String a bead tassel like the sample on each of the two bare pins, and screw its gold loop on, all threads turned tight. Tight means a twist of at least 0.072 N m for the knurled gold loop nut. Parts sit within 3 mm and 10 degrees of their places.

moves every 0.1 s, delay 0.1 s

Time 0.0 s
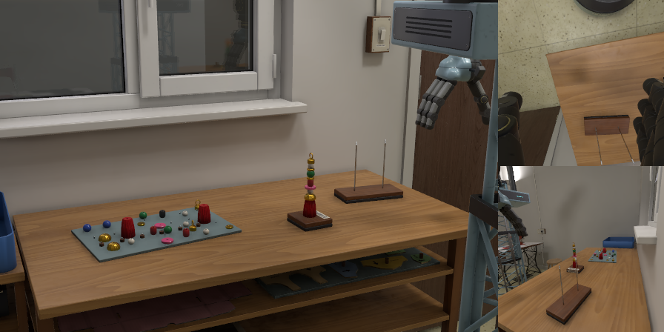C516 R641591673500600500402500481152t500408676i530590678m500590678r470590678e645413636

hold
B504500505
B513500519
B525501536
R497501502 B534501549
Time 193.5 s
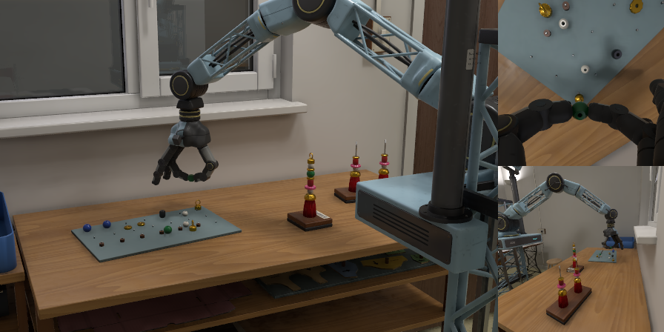C516 R462638692500600501407499537016t500478657i530598676m500517660r470595676e544514636

R550486516
R549487517
R549487517
R550487517
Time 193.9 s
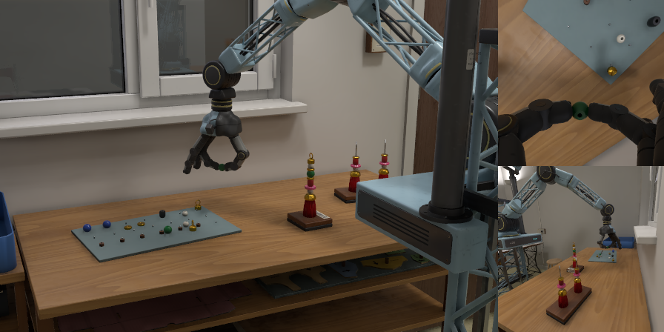C516 R484632699499600501407499538016t500478657i530598676m500517660r470595676e559502638

R550486517
R550486517499501499500
R550487517
R550487517
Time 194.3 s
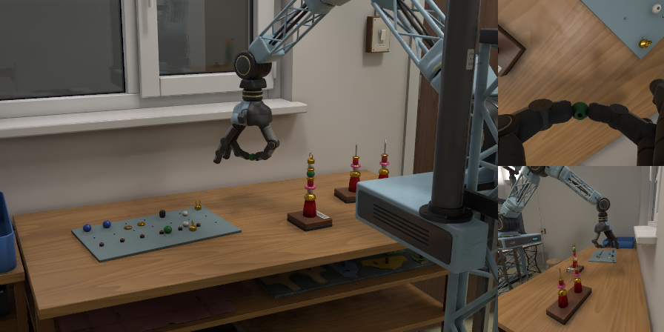C516 R506627706500600500408500538016t500478657i530598676m500517660r470595676e572494639

R550486517500501500500
R550486517
R550486517
R549487517
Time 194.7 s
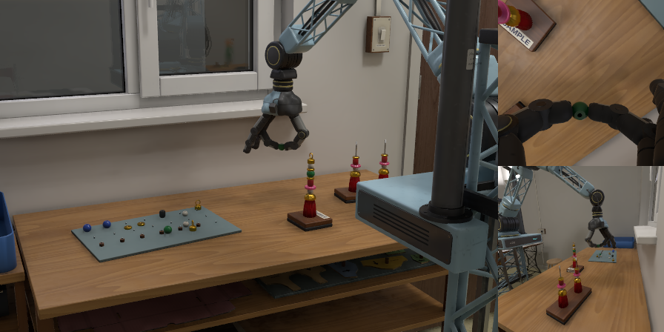C516 R528621714499600500408499539016t500478657i530598676m500517660r470595676e586487639

R550487517
R550487517
R550486517
R550486517500501499500
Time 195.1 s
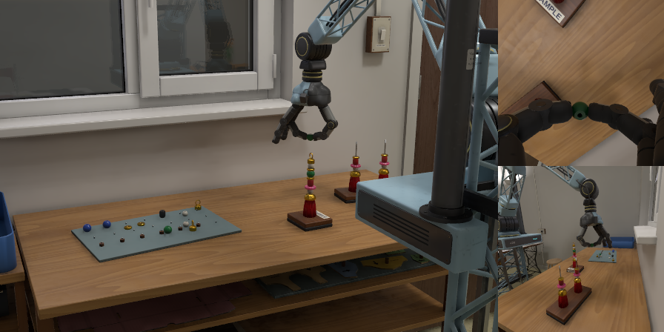C516 R550615721499600500408499539016t500478657i530598676m500517660r470595676e598483638

R550487517
R549488517
R546490516e525498501
R541493514500501500500
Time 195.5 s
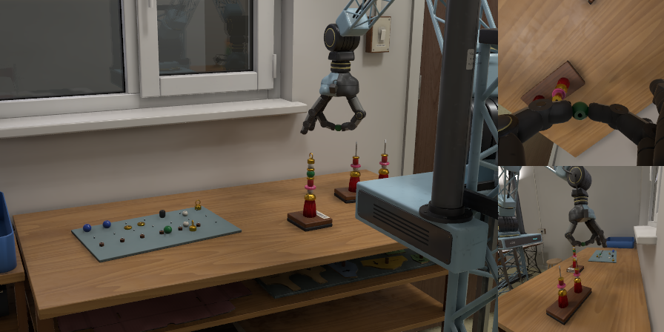C516 R572609728500600500408500540016t500478657i530598676m500517660r470595676e608480637

R532499510
R519505506
R509507503
hold
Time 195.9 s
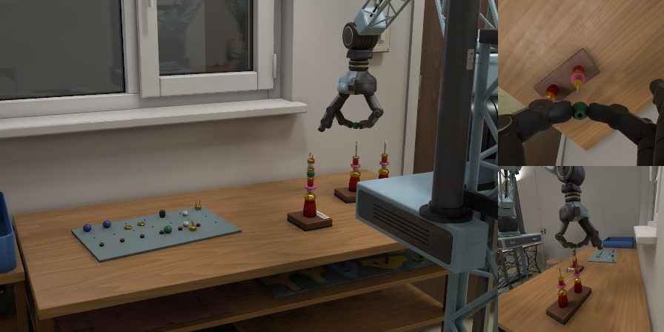C516 R584610732500600500409500541016t500478657i530598676m500517660r470595676e616481638

R501500500
hold
hold
R500507500
R500513499
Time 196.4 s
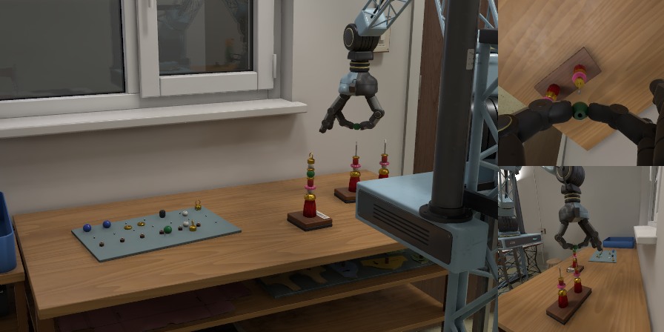C516 R584610732500600500409500541016t500478657i530598676m500517660r470595676e616481639

R500517499
R500515499
R500512499
R501508500
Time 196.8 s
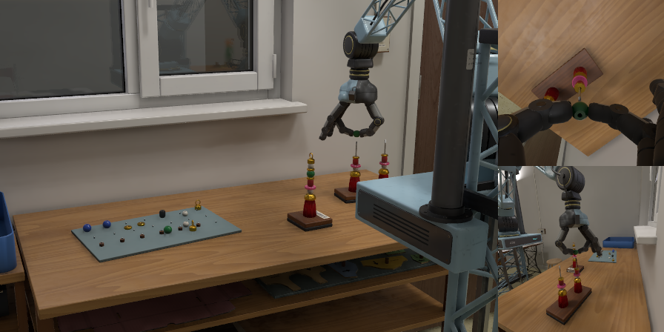C516 R584616732500600500409500541016t500478657i530598676m500517660r470595676e615483641

R501506501
R501505501
R500504501
R500504500
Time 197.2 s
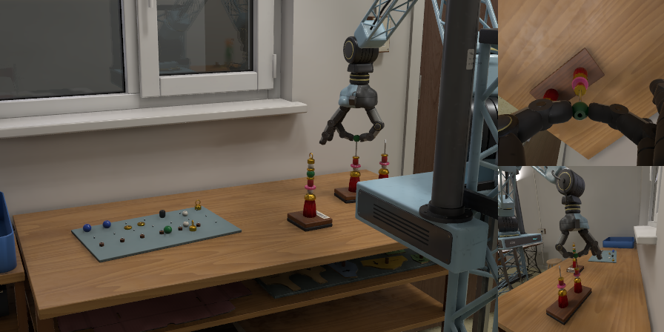C516 R585620732500600500409500541016t500478657i530598676m500517660r470595676e615485643

hold
hold
hold
R500505499
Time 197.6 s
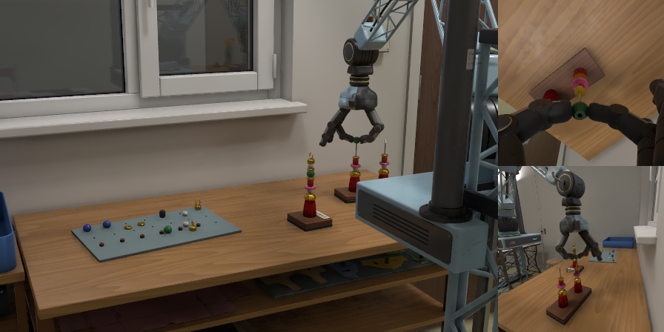C516 R585621732500600500409500541016t500478657i530598676m500517660r470595676e615485643

R500512500
R500518500
R500520500t500503499m500494498r500500501
R500517500t500501499m500498499r500500501
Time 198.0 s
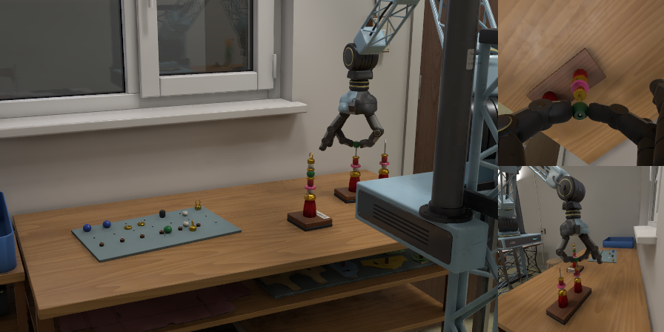C516 R585625732500600500409500541016t500478657i530598676m500517660r470595676e615487645

R500512500t500499500m500501500r500499500
R500506499r500499500
Rt500499500r500500499
Rt500499500m500501500
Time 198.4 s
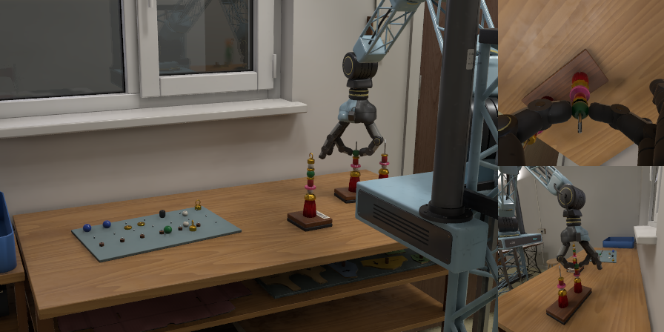C516 R585631732500600500409500541019t500477657i530598676m500519660r470594676e614489647

Rt500496500i500502499m500503500r500503499
Rt500495500m500505499
Rt500497500i500506497r500507497
Ri500515491m500503500r500515492
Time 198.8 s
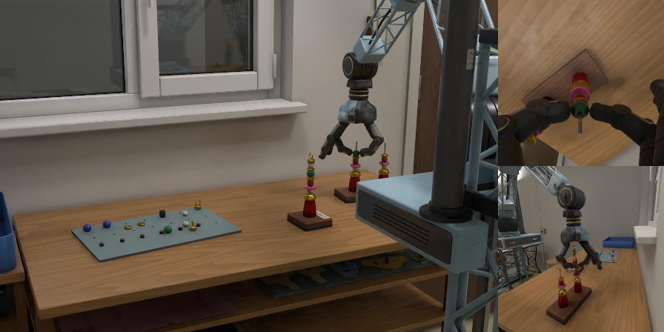C516 R585631732500600500409500541024t500474657i530599675m500522660r470597675e614489647

R500496500i500519487r500516490
R500488500i500517487r500516489
R500478500t500498501i500512490m500503501r500514490
R500469500i500508494m500503500r500509493
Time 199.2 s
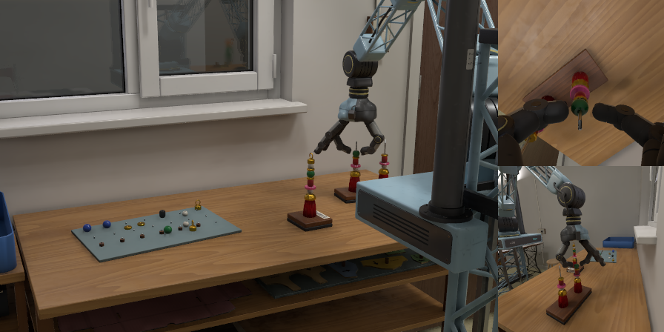C516 R585629732500600500409500541028t500473657i530616664m500524660r470613666e615488646

R498466499r500506495
R494469496500502500500m500501500
R486475492500504500500t500499500
R474482485500505500500
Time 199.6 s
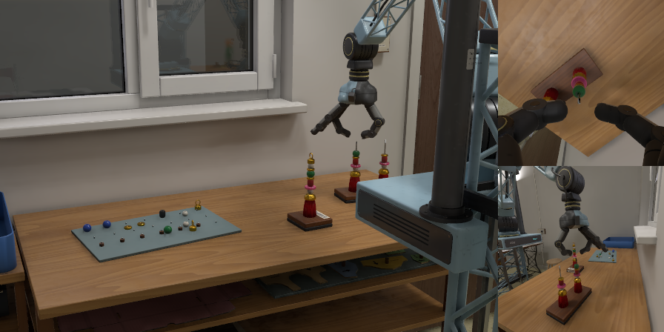C516 R584615731500600500409500542032t500471658i530625657m500527660r470623658e615482640

R464488479499507500500r500501499
R457494474499508500500i500500499
R454499473500508500500
R453503472500507500500i500501499
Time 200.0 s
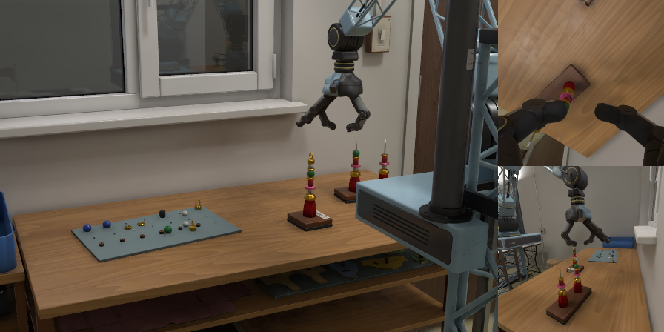C516 R569609723500600500414500551033t500471658i530624658m500527660r470624657e608478634

R454505473500507500500i500503497
R455507473499508500500i500503497
R454508472499508500500i500505496
R454511473500508500500i500503497
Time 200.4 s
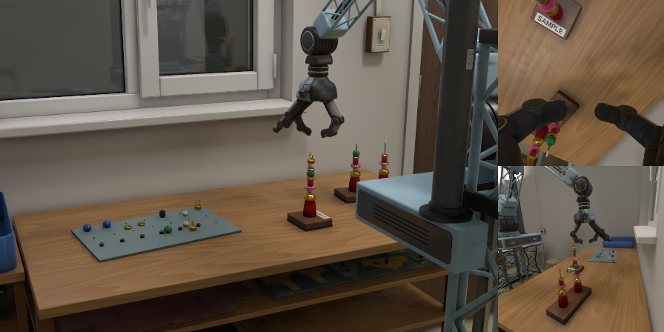C516 R549611711500600500421500561033t500471658i530621661m500527660r470624657e597476630

R454513473500508500500
R455514473500508500500i500504496
R456514473500508500500
R456514473500508501500i500505496
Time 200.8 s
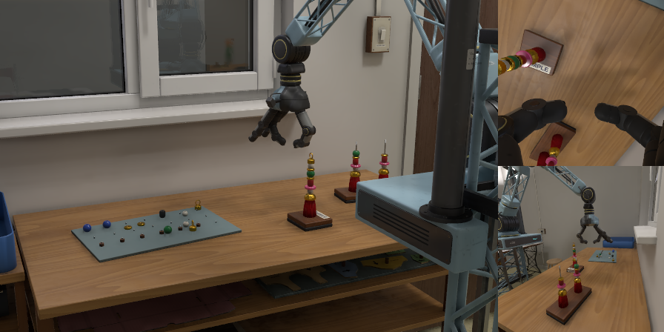C516 R528617699501600500429500570033t500471658i530620661m500527660r470624657e585478627

R456515474500507501500i500505496
R456515474500507500500
R455515473500508500500i500501499
R455515473500508501500i500501499
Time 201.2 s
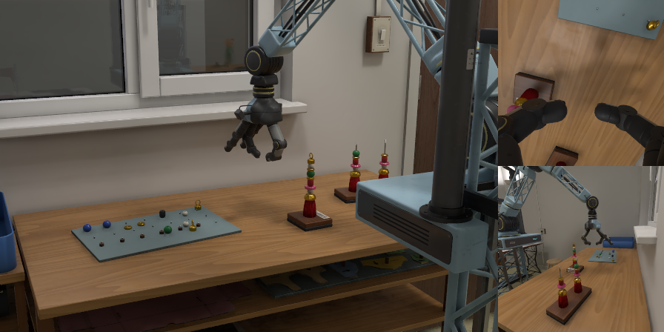C516 R509623688501600500438500578033t500471658i530624658m500527660r470624657e572482625

R456515474500508501500
R456515474500508500500
R455515473500508500500i500502498e471515493
R455515473500507500500
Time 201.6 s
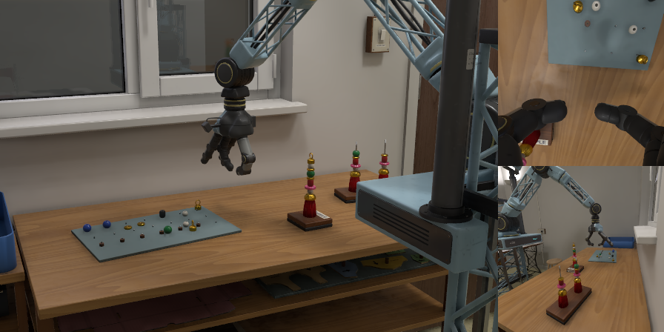C516 R489630676500600500448500586033t500471658i530623658m500527660r470624657e558487621

R456515474500507501500
R456515473500508501500
R456515473501508501500
R456516474501508500500
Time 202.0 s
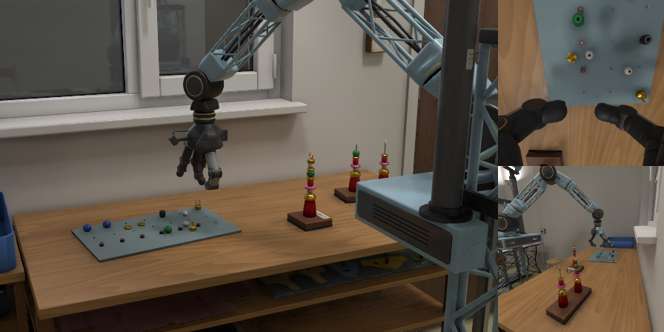C516 R469637665500600500459501591033t500471658i530623659m500527660r470624657e545495617

R458517474500508500500i500503497
R464519478500507501500
R473519484500505501500
R485517491500504501500
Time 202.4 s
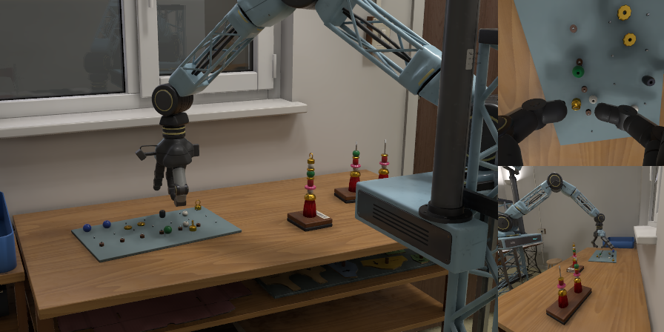C516 R451644654501600500470500596033t500471658i530623659m500527660r470624657e531505611

R494514496
hold
R500501500
hold
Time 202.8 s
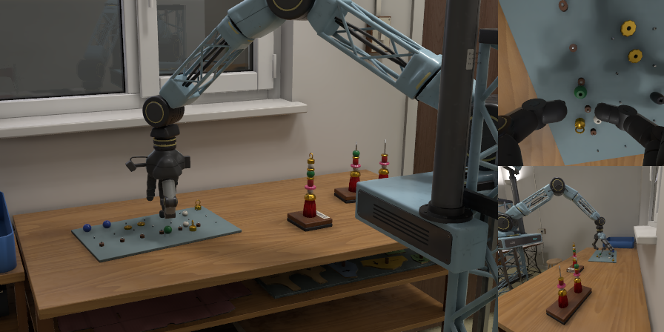C516 R446650651500600500474500597033t500471658i530622659m500527660r470624657e527510611

hold
R501508500
R501516500
R500523501
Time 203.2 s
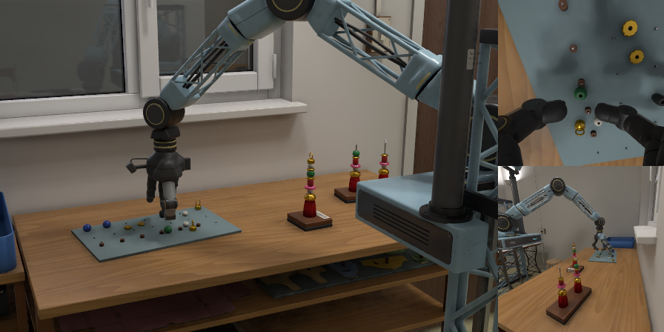C516 R447653651500600500474500596033t500471658i530622659m500527660r470624657e527510611

R500524501
R501521500
R500514500
R500507500
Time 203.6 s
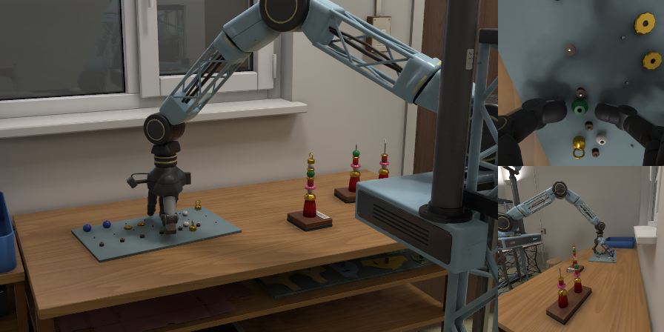C516 R446662652500600500474500596033t500471658i530622659m500527660r470624657e524516613

hold
hold
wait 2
Rt500502500i500502498m500498500
Rt500505500m500495500
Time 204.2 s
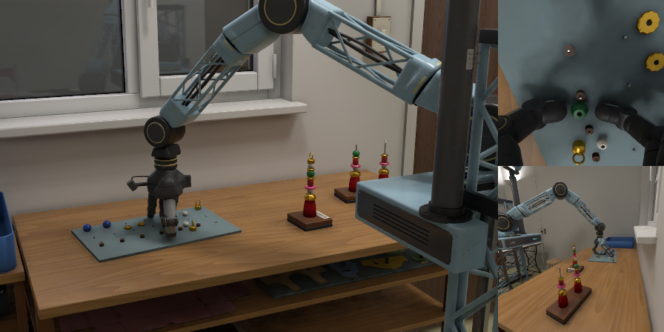C516 R446663652500600500474500596033t500471658i530622659m500527660r470624657e523517613

hold
Rt500504500i500503497m500495500
Rt500503500m500495500
Rt500503500m500495500
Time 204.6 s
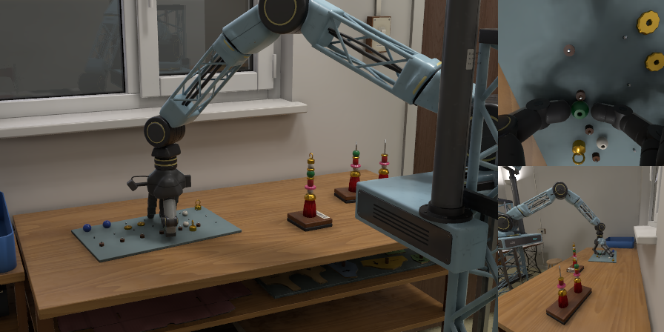C516 R446663652500600500474500596023t500476658i530621660m500522660r470624657e523517613

Rt500503500m500495500
Rt500499499m500499499
Rt500501499i500502498m500497498r500498502
Rt500503497i500498501m500494496r500494505
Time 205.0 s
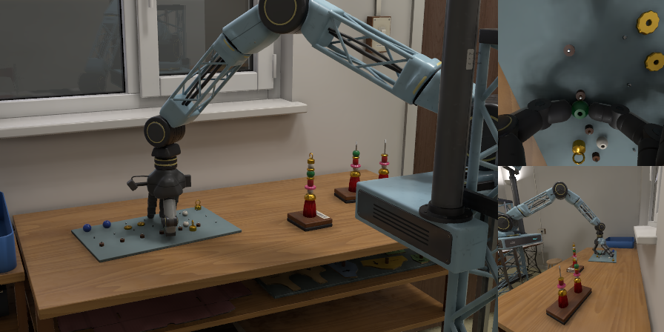C516 R446663652500600500474500596019t500476658i530621660m500519660r470624657e523517613

Ri500494505m500493497r500493506
Rt500505498i500493505m500493497r500492506
Ri500493505r500492506
Ri500493505r500492506
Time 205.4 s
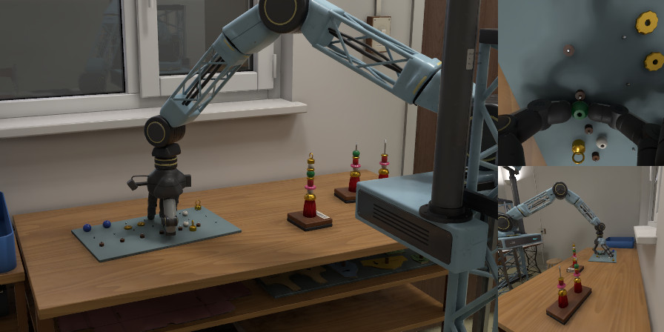C516 R446663652499600500474499596017t500477657i530616665m500517659r470617663e523517613

Ri500492505m500493498r500492505
R500500499i500492505r500492505
R500496499i500492505r500492505
R501490499t500505498i500492505m500492496r500492505
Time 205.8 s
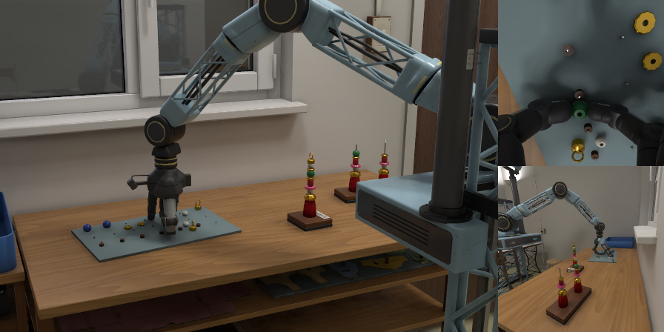C516 R446662652499600501474499596017t500477657i530611668m500517660r470611667e523517612

R501481499i500492505r500492505
R503472501i500492504r500492505
R511469506500498500500r500491504
R521470512500496499500i500495502m500492497r500492504
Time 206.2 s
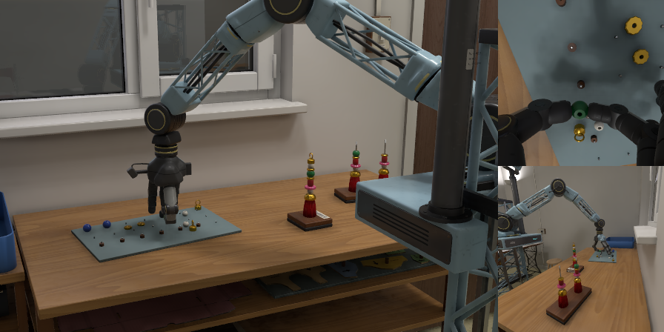C516 R447653652499600500473499596016t500478657i530601674m500517660r470601673e526512611

R531471518499494499500i500495502
R538473521499494500500
R541476523500494500500
R542478524500494500500
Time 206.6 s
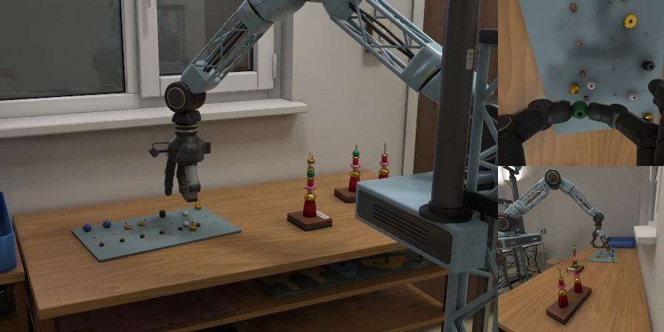C516 R462641660499600500465500594016t500478657i530595676m500517660r470595676e537500614

R543479524500494499500
R544479524500494499500
R543479523500494500500
R542479524499494500500
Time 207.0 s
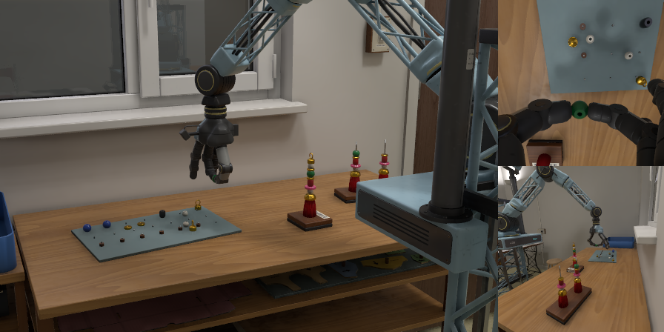C516 R481632670499600501456499590016t500478657i530595676m500517660r470594676e551490617

R542479524499495499500
R543479524500495499500
R543479523500494499500
R543480524500494500500
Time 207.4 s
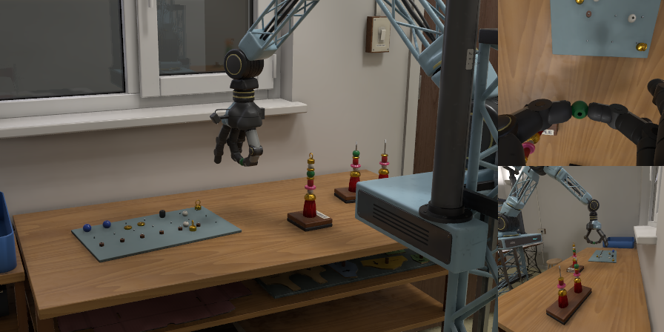C516 R500623680500600500449499586016t500478657i530595676m500517660r470594676e565482620

R542480524500494500500
R543481524500494499500e530490504
R544481524500494499500
R544484525500495500500
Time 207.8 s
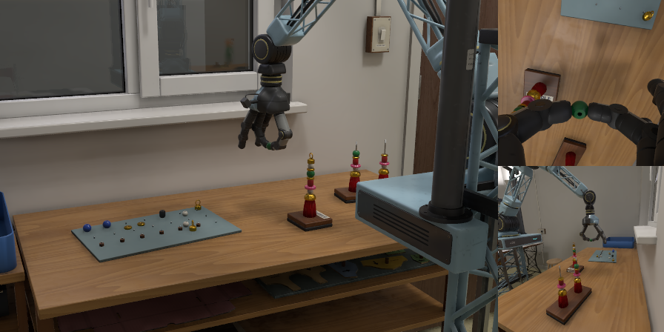C516 R519614690500600501441499581016t500478657i530595676m500517660r470594676e579476621

R544486525500495500500
R545488525500494499500
R546490525500494499500
R546492525500494500500
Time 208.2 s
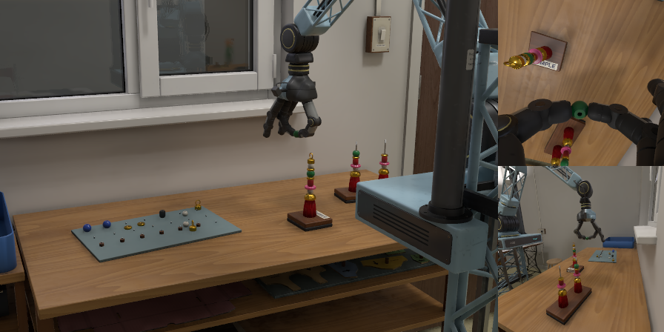C516 R538608701500600501434499575016t500478657i530595676m500517660r470594676e590473622

R546494526500494500500
R546496526500494499500
R546498525500495499500
R546499526500495500500
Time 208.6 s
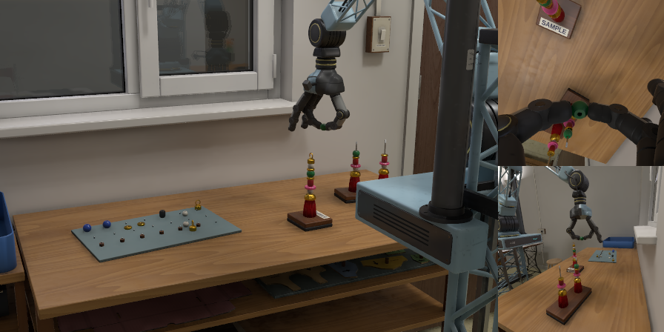C516 R559606712500600500427500568016t500478657i530595676m500517660r470594676e600473625

R547500526500494500500t500504499m500492495
R547500525500494499500
R546499525500494499500
R546500525501494500500
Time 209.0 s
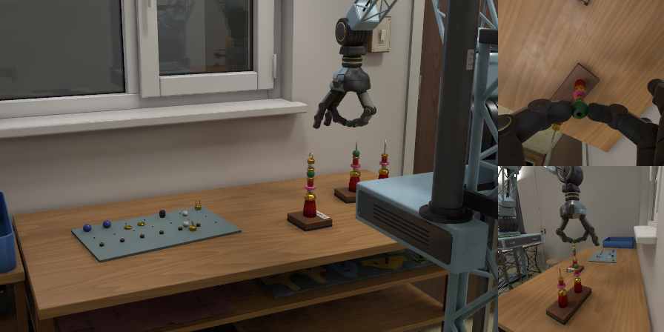C516 R580605723500600500421500562016t500477658i530595676m500517659r470594676e609475630

R546501526501495500500
R545501525500495500500
R541504522500495500500
R535506519501495500500
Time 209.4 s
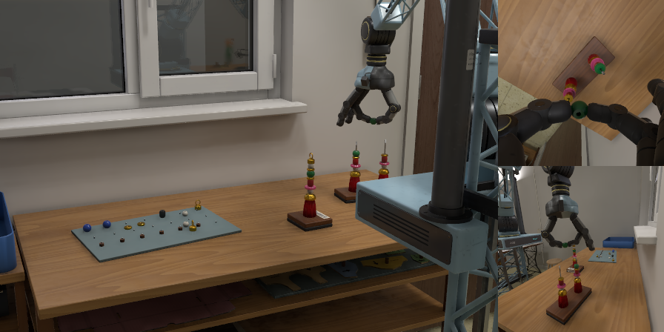C516 R599606734500600500416500555016t500477658i530595676m500516659r470594676e618479636

R523508513501497499500
R512510507500498499500
R505507503
R502502501
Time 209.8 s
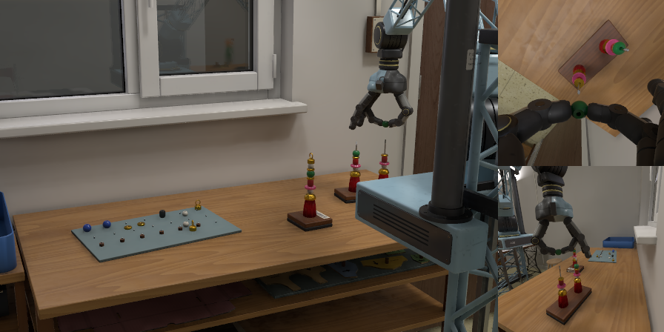C516 R608610739500600500414500551016t500477658i530595676m500516659r470594676e623483640

R500499500501500500500
hold
hold
R500507500
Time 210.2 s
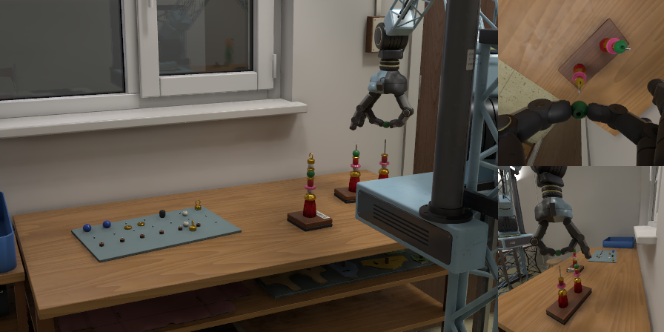C516 R609610739500600500414500551016t500477658i530595676m500516659r470594676e623483640

R500514499
R500517499
R500514499
R500511499
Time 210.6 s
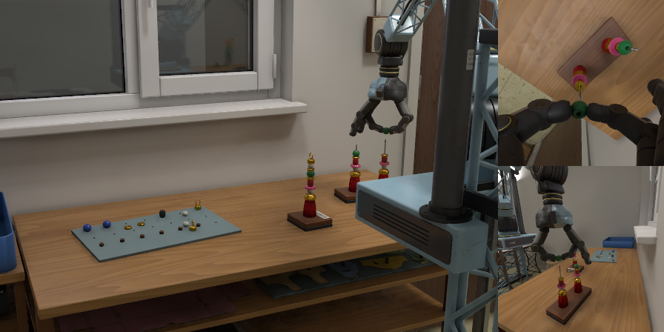C516 R609615739500600500414500551016t500477658i530595676m500516659r470594676e623484642

R500509499
R500507500t500506497m500493497
R500505501
R500504501
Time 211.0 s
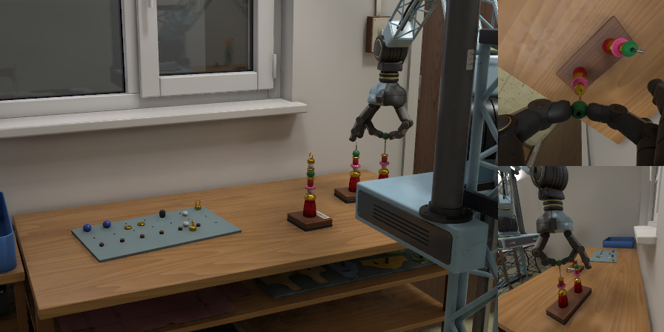C516 R609619739500600500414500551016t500477658i530595676m500517659r470594676e623486644

R500503500
R500502499
hold
hold
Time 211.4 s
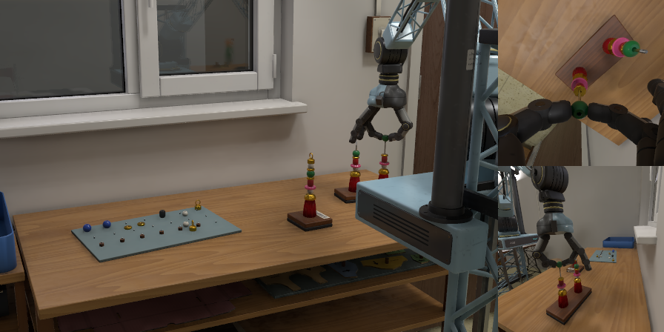C516 R609620739500600500414500551016t500477658i530595676m500517660r470594676e623487644

hold
R500505500
R500512500
R500518500
R500520500t500504499m500494498
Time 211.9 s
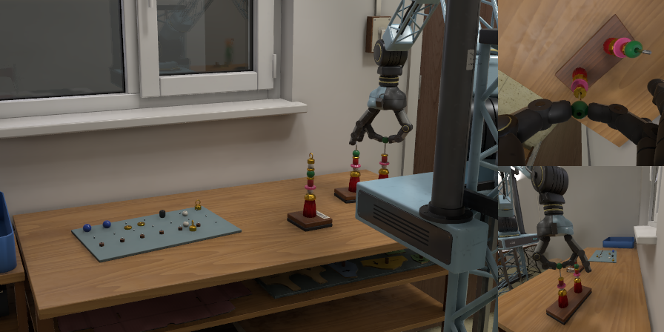C516 R609623739500600500414500551016t500477658i530595676m500517660r470594676e623488645

R500517500t500501499m500498499
R500512500t500499500m500500499
R500506500m500500499
Rt500499500m500501500
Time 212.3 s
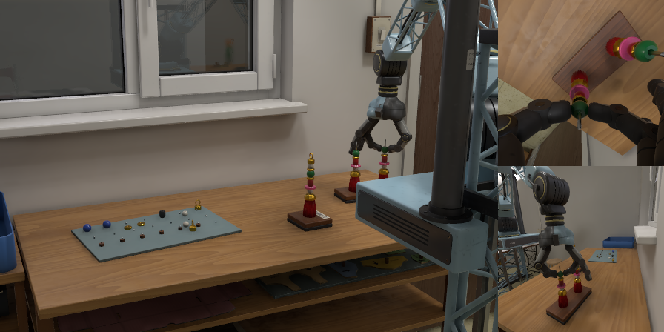C516 R609630739500600500414500551018t500477658i530595676m500518660r470594676e623491649

Rt500499500m500501500
Rt500497500m500503500
Rt500495500m500504500
Rt500497500i500504498r500504498
